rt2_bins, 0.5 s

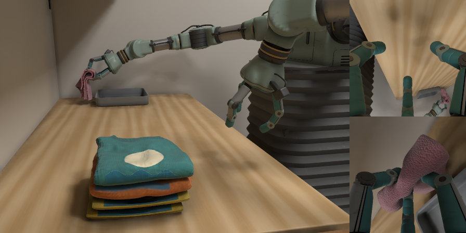R 786 -495 120, 89 1 -46, -46 0 -89, 10, tips 0 -17 145, 8 5 143, -10 7 144. L 392 280 104, 20 -33 -92, 87 50 1, 79, tips 0 48 147, 41 -24 147, -41 -24 147. Base. Camera 681 962 289, -18 -95 -24, -98 18 0

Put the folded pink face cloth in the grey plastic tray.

0 110 128 118 128 130 128 255 128 128 128 128 128 128 128 128 128 128 128 128 128 128 128 112 128 128 128 128 128 128 128 128 128 128 128 128
